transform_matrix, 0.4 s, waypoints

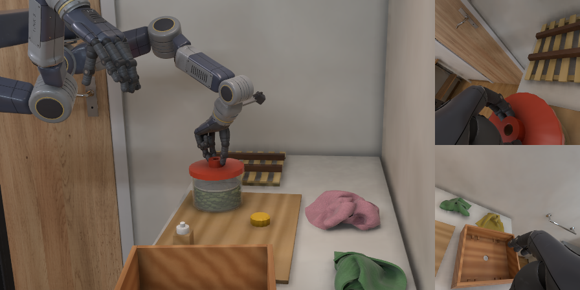R 563 -111 445, 0 0 -100, 100 0 0, 96, tips 15 -12 123, 21 106 124, 4 106 125, -13 107 122, -28 104 102. L 474 383 141, 0 -1 -100, 94 -35 0, 33, tips 16 -21 124, 24 -68 126, 7 -69 126, -10 -43 56, -22 -42 51. Base. Camera 1324 -930 639, -52 81 -28, 85 53 -3
right matrix: -0.001 1.000 -0.003 0.563 1.000 0.001 -0.002 -0.111 -0.002 -0.003 -1.000 0.445; gripper: 0.096; thumb: 0.015 -0.012 0.123; index: 0.021 0.106 0.124; middle: 0.004 0.106 0.125; ring: -0.013 0.107 0.122; little: -0.028 0.104 0.102
left matrix: 0.354 0.935 0.002 0.474 0.935 -0.354 -0.005 0.383 -0.004 0.004 -1.000 0.141; gripper: 0.033; thumb: 0.016 -0.021 0.124; index: 0.024 -0.068 0.126; middle: 0.007 -0.069 0.126; ring: -0.010 -0.043 0.056; little: -0.022 -0.042 0.051
base: 0.000 0.000 0.000

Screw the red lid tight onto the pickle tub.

right matrix: -0.001 1.000 -0.002 0.563 1.000 0.001 -0.003 -0.111 -0.003 -0.002 -1.000 0.445
left matrix: 0.354 0.935 0.002 0.474 0.935 -0.354 -0.006 0.382 -0.004 0.004 -1.000 0.137; gripper: 0.018; thumb: 0.018 -0.049 0.115; index: 0.022 -0.054 0.122; middle: 0.006 -0.053 0.120
